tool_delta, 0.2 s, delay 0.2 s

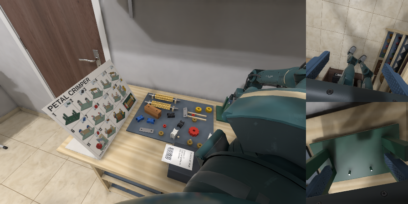R 473 523 540, 1 100 3, 95 0 -30, 110. L -466 286 -59, 0 100 0, 32 0 95, 110. Base. Head -42 41. Camera 585, 0 66 75, 100 0 0

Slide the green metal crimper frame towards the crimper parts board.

R482501506500500500500 L500500500 B500500500
